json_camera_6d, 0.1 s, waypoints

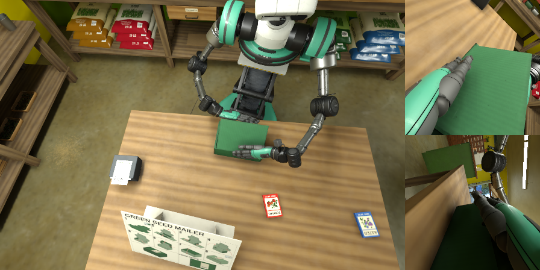R 188 -26 1045, 39 86 35, 91 -29 -30, 28, tips 56 104 75, 26 141 100, 4 153 102, -19 144 97, -40 126 81. L 229 17 958, -21 -63 75, 80 -55 -24, 32, tips 56 -104 74, 27 -147 92, 4 -155 100, -18 -146 96, -40 -123 85. Base. Camera 1778, -4 -41 -91
{"right": {"position": [0.188, -0.026, 1.045], "rotation": [0.153, -0.429, 0.890, 0.910, -0.291, -0.296], "gripper": 0.028, "thumb": [0.056, 0.104, 0.075], "index": [0.026, 0.141, 0.100], "middle": [0.004, 0.153, 0.102], "ring": [-0.019, 0.144, 0.097], "little": [-0.040, 0.126, 0.081]}, "left": {"position": [0.229, 0.017, 0.958], "rotation": [-0.565, -0.545, -0.619, 0.797, -0.554, -0.240], "gripper": 0.032, "thumb": [0.056, -0.104, 0.074], "index": [0.027, -0.147, 0.092], "middle": [0.004, -0.155, 0.100], "ring": [-0.018, -0.146, 0.096], "little": [-0.040, -0.123, 0.085]}, "base": [0.000, 0.000, 0.000]}

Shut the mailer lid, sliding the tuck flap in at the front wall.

{"right": {"position": [0.189, -0.027, 1.047], "rotation": [0.164, -0.482, 0.861, 0.907, -0.270, -0.324], "gripper": 0.029, "thumb": [0.056, 0.104, 0.075], "index": [0.026, 0.143, 0.097], "middle": [0.004, 0.153, 0.102], "ring": [-0.018, 0.144, 0.097], "little": [-0.040, 0.120, 0.088]}, "left": {"position": [0.229, 0.017, 0.958], "rotation": [-0.567, -0.546, -0.616, 0.796, -0.557, -0.238], "gripper": 0.028, "thumb": [0.057, -0.103, 0.075], "index": [0.027, -0.144, 0.095], "middle": [0.004, -0.151, 0.104], "ring": [-0.018, -0.144, 0.098], "little": [-0.040, -0.123, 0.085]}, "base": [0.000, -0.001, 0.001]}
